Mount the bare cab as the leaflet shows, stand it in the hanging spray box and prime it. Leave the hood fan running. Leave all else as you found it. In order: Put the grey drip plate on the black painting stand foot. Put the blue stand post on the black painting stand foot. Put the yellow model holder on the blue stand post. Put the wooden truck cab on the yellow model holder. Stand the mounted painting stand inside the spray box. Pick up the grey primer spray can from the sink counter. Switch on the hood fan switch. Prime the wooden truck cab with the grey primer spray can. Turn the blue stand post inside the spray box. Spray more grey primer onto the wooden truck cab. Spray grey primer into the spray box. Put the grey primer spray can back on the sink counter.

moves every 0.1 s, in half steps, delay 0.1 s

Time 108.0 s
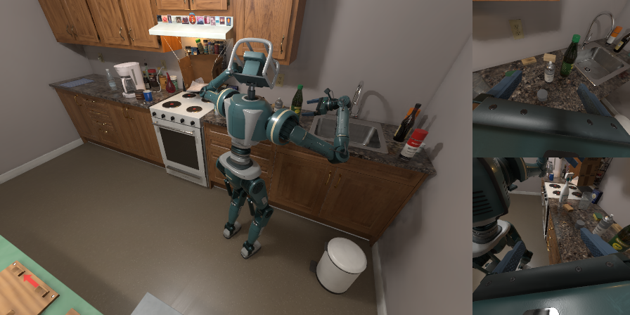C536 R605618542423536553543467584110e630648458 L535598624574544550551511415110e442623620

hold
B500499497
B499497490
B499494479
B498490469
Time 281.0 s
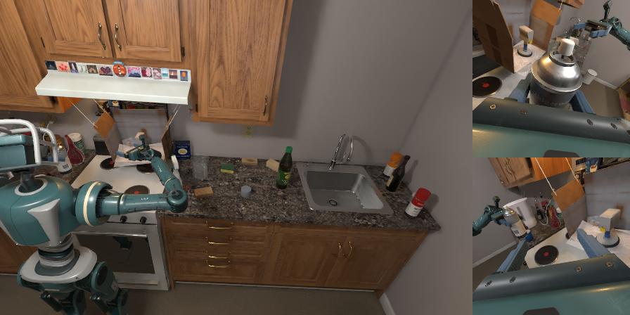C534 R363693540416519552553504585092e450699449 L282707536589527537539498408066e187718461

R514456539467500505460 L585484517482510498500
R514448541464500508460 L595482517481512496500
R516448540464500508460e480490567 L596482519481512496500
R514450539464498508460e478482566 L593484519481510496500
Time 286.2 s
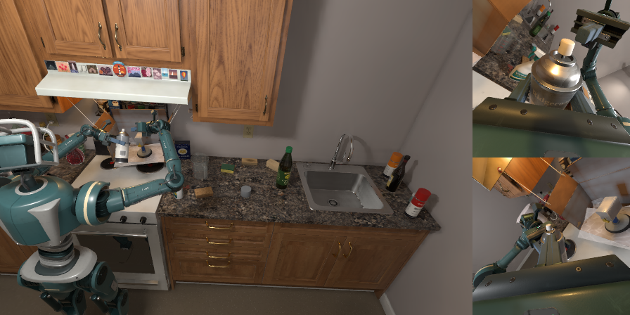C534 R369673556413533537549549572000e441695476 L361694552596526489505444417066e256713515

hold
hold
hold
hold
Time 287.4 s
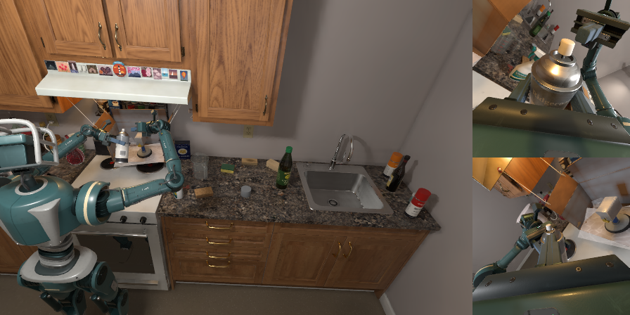C534 R369673556413533537549549572000e441695476 L361694552596526489505444417066e256713515

hold
hold
hold
hold
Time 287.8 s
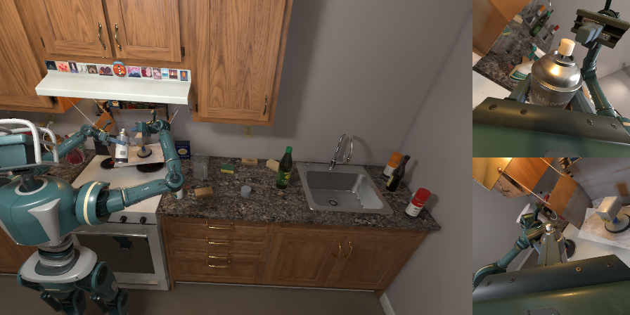C534 R369673556413533537549549572000e441695476 L361694552596526489505444417066e256713515

hold
hold
hold
hold
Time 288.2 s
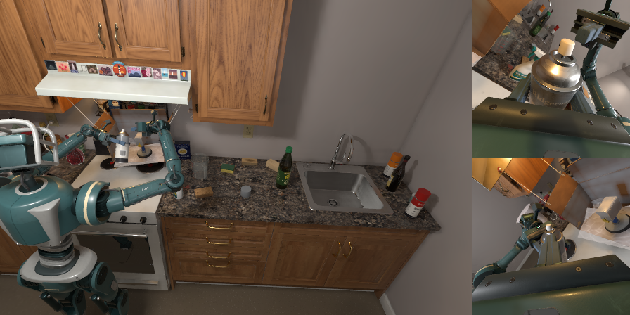C534 R369673556413533537549549572000e441695476 L361694552596526489505444417066e256713515

hold
hold
hold
hold
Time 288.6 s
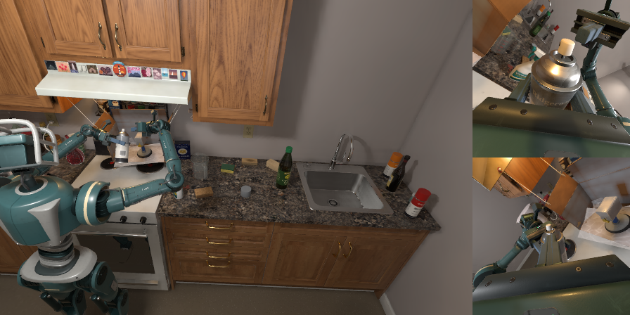C534 R369673556413533537549549572000e441695476 L361694552596526489505444417066e256713515

hold
hold
hold
R487496509
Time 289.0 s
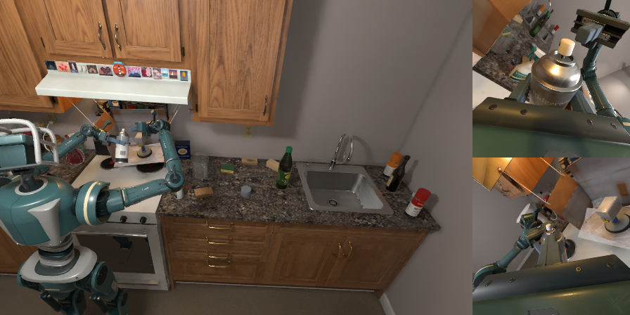C534 R369673556413533537549549572000e441695476 L361694552596526489505444417066e256713515

R472492519
R454488529
R445488533
R441498531
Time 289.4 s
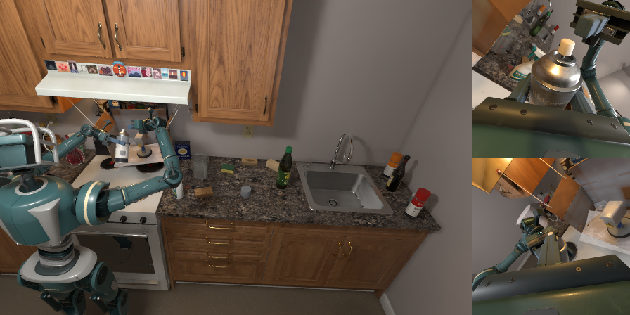C534 R362671561413533536549549573000e438694481 L361694552596526489505444417066e256713515

R447510525
R462518512
R477522499
R489522491
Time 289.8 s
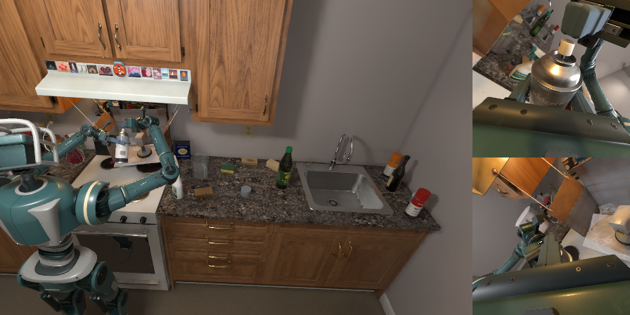C534 R352673565413533536549549572000e433693488 L361694552596526489505444417066e256713515

R498522487
R498522487
R498520487
R498518489
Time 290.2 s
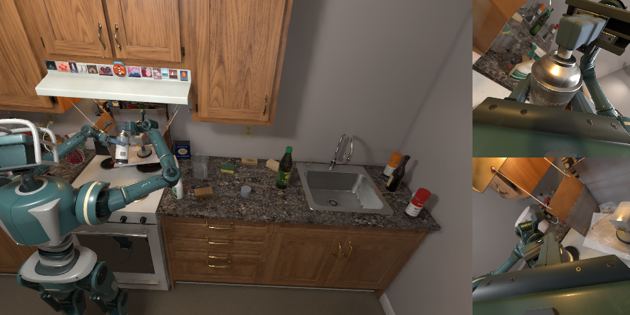C534 R352676563413531538549548572000e434695486 L361695551596527488505444417067e256714515

R496516491
hold
hold
hold
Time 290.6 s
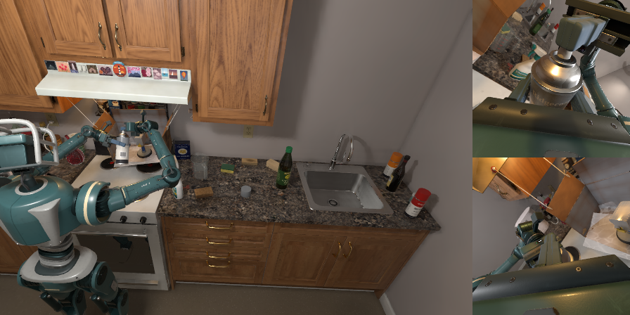C534 R352676563413531538549548572000e435696486 L361696551596527488505444417066e256714515

hold
hold
hold
hold
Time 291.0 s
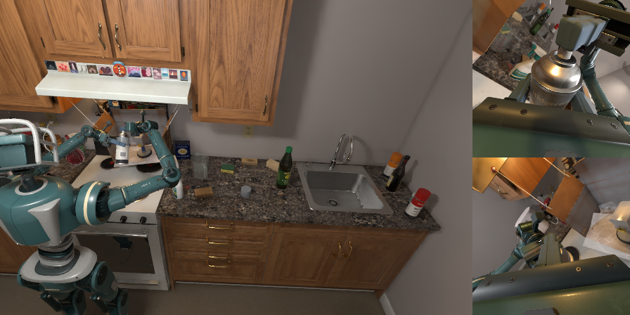C534 R352676563413531538549548572000e435696486 L361696551596527488505444417066e256714515

hold
hold
hold
hold
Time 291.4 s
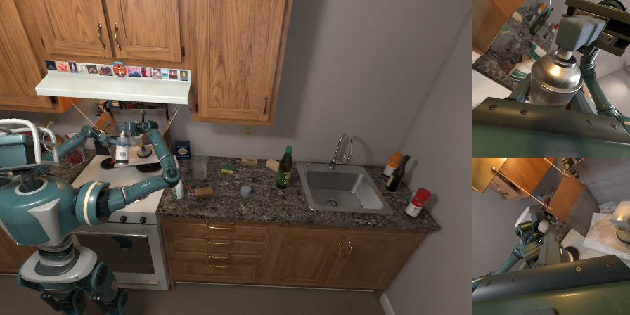C534 R352676563413531538549548572000e435696486 L361696551596527488505444417066e256714515

hold
hold
hold
hold
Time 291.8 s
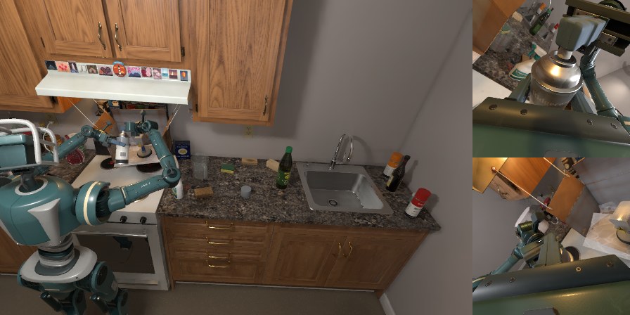C534 R352676563413531538549548572000e435696486 L361696551596527488505444417066e256714515

hold
hold
R495512493
R497504499
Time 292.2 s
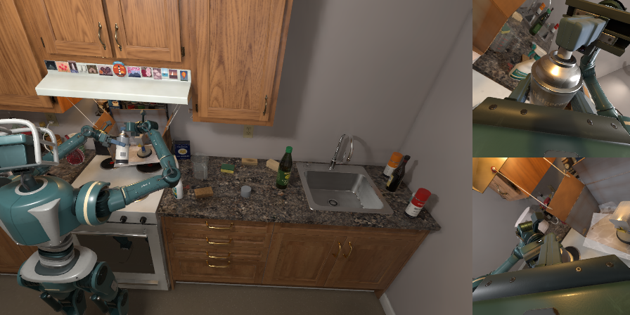C534 R352676563413531538549548572000e435696486 L361696551596527488505444417066e256714515

R497494507
R498486511
R499482513
R501484509
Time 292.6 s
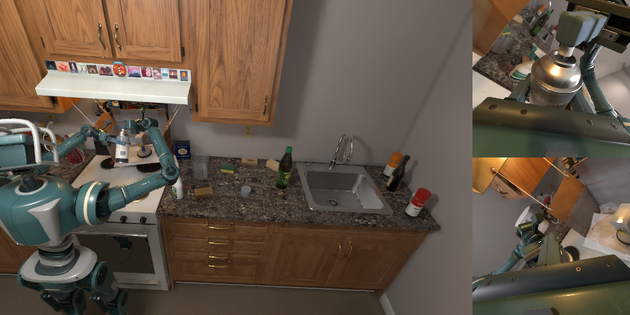C534 R351674565413533537549549572000e433695488 L361694552596526489505444417066e256713515

hold
hold
hold
hold
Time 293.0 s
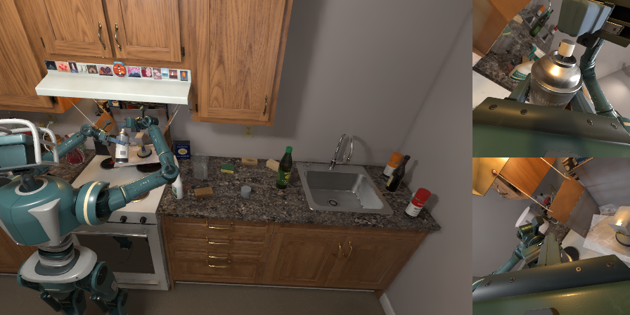C534 R352673566413533537549549572000e432693489 L361694552596526489505444417066e256713515

hold
hold
hold
hold
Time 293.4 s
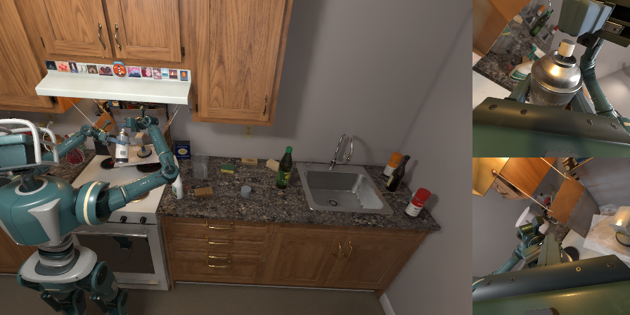C534 R352673566413533537549549572000e432693489 L361694552596526489505444417066e256713515

R516490491
R536480482500500500510 L497498499502500499500
R550478470504500499500 L481502496504498499500
R552490459513500498535 L460506491509494499500
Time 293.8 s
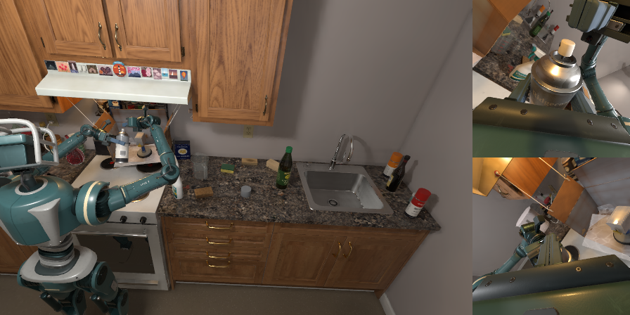C534 R357670563413533537549548573004e433693488 L360694552596526489505445417066e256713515

R533522453524500496500 L432510486513492498500
R513550448532502493540 L414512481517490500500
R501564446536502492535 L406512480520488501500
R500568444539500493540 L406512480520488501500
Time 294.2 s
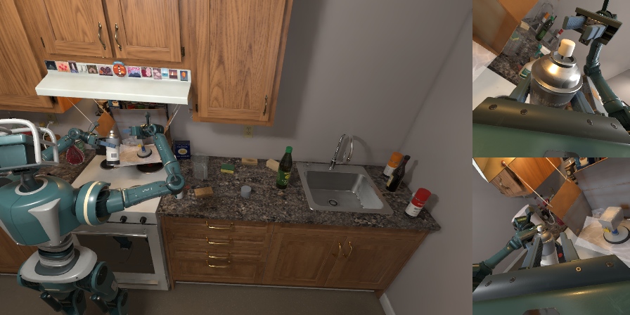C534 R363676553415528544551532579040e442697475 L345697549596527499512454412066e242718512

R500568444537500494540 L406514480518488502500
R501566446536500492540 L404516481518488502500
R501552456530500494538 L407514481520490501500
R500538468521500495500 L407514481519490504500
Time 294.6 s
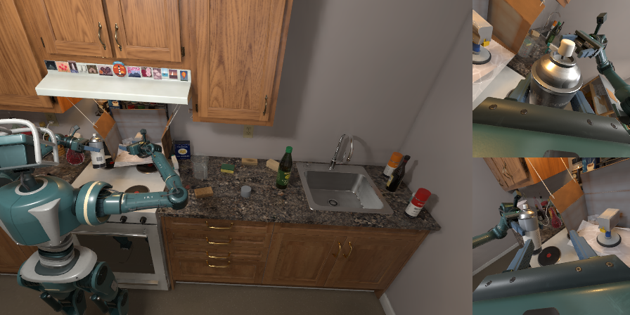C534 R363690542416520551553507584076e449700455 L325700545596527512521468408066e221722502

R500520483511500498500 L405514483519488504500
L405514483519488504500
R500502500 L404516481518488505500
L405514483519488506500
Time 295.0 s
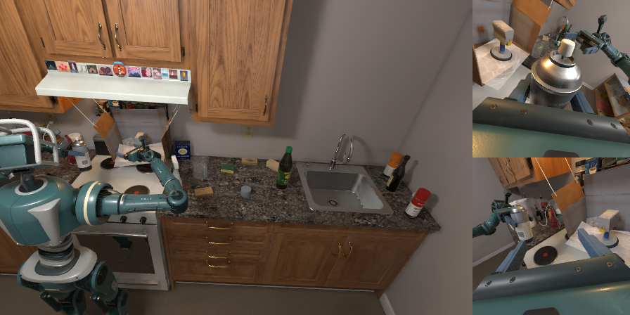C534 R363694539417517553554500584100e450698448 L305703541593527524530482406066e204724487

L405516483519488506500
L408514483519488506500
L422512486515490507500
L446508491511494505500
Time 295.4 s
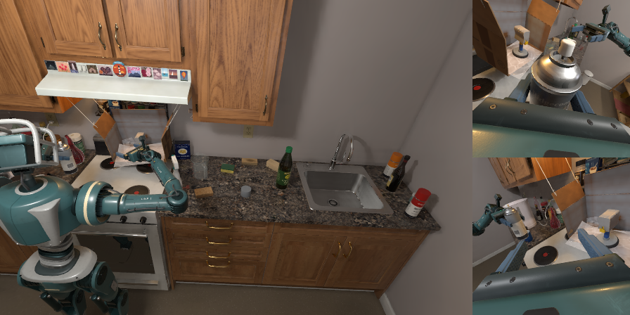C534 R363694539417517553554500584100e450698448 L285707537589528536539497408066e190720468

L471504496
hold
hold
hold
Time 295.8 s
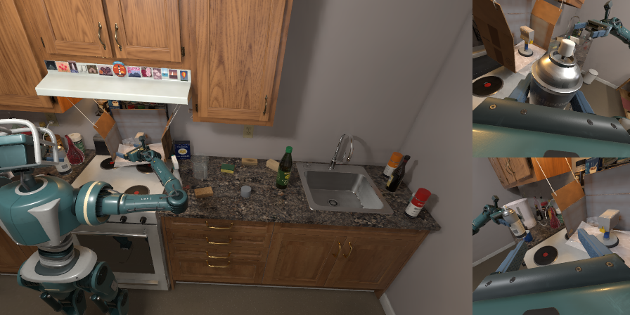C534 R363694539417517553554500584100e450698448 L280707536588528539540500408066e186717459

hold
hold
hold
hold
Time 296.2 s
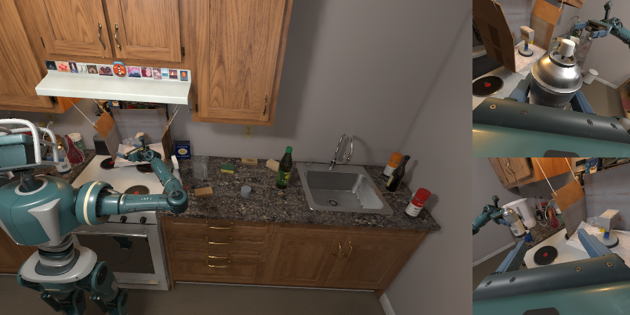C534 R363694539417517553554500584100e450698448 L280708536588528539540500408066e186717459

hold
hold
hold
hold
